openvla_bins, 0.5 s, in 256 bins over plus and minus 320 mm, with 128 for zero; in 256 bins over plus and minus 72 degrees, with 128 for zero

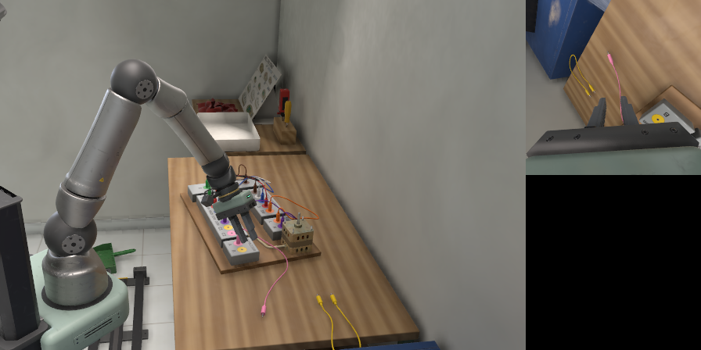R -40 171 1465, 40 91 10, -78 28 56, 26. Base. Camera 1805, 5 -90 -43

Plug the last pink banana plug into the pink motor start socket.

133 142 123 139 194 137 60 128 128 128
